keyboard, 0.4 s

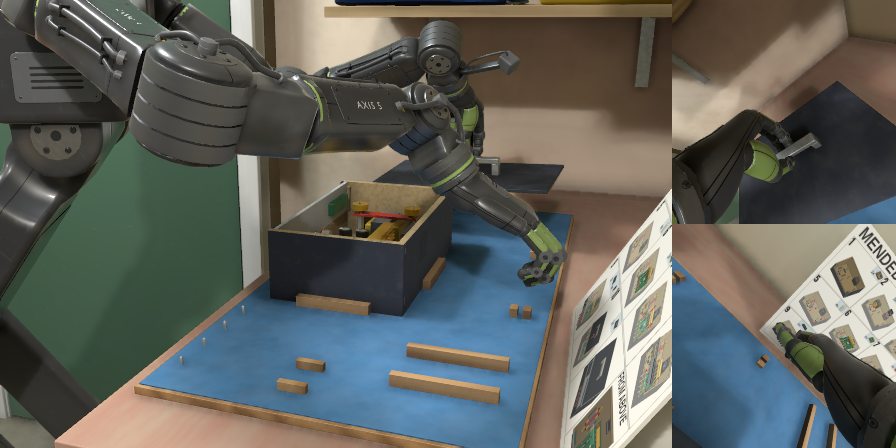R 192 322 826, 1 100 0, 99 -1 -14, 0, tips 64 95 80, 23 80 105, 4 84 111, -13 78 106, -32 69 91. L 228 260 1256, 7 100 3, -40 5 -91, 10, tips 15 -34 124, 24 -59 126, 6 -59 125, -10 -42 56, -22 -41 51. Base. Camera 390, 0 29 96, 100 1 0

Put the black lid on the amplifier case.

L> r23 s19 e11 l2 x10
